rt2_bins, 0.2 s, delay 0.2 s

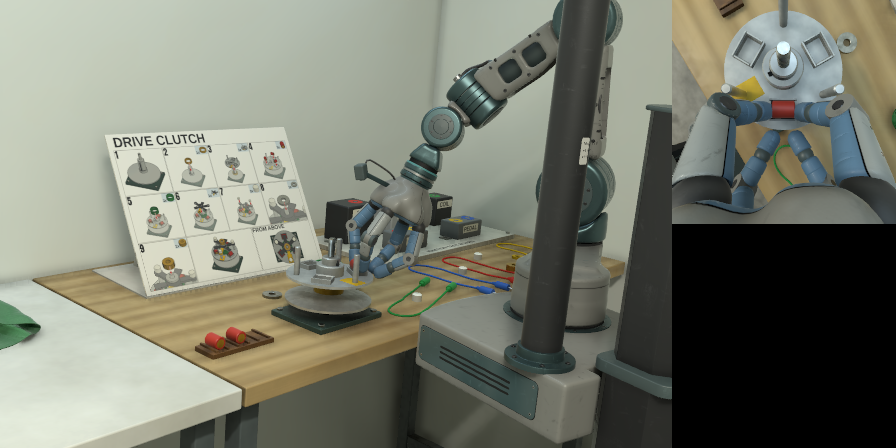R 378 113 910, 12 40 -91, 49 -82 -30, 31, tips 0 -30 156, 27 0 157, 0 20 154, -20 0 154. Base. Camera -763 976 1315, 80 -55 -23, -55 -83 7

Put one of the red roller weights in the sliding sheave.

0 128 128 128 128 128 128 211 128 126 129 131 128 129 128 128 128 128 128 128 128 128 128
